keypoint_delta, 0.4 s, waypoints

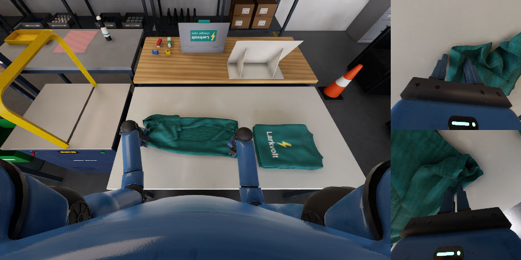R 216 812 315, 0 100 1, 76 1 -65, 12. L -302 828 394, 4 99 14, 32 -14 94, 40. Base. Head 0 60. Camera 846, 0 87 50, 100 0 0

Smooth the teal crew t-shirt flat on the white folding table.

L500503500 B500500500
